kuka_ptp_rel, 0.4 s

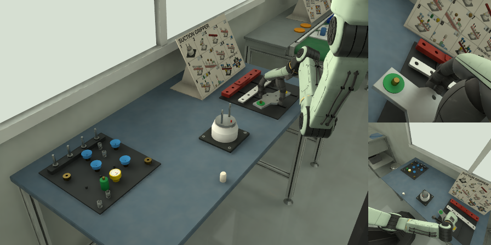R joints 61 19 91 28 -84 -47, 449 -444 60, 1 0 -100, 98 -19 1, 78, tips 19 7 149, 31 104 150, 8 103 150, -14 52 67. Torso joints 688. Base. Camera -102 914 916, 50 -65 -57, -80 -60 -1

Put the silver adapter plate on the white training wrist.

PTP_REL {A1 0.01, A2 0.07, A3 0.10, A4 -0.01, A5 -0.16, A6 0.08}
GRIP(62.7)
SET_torso({t1 36.0})
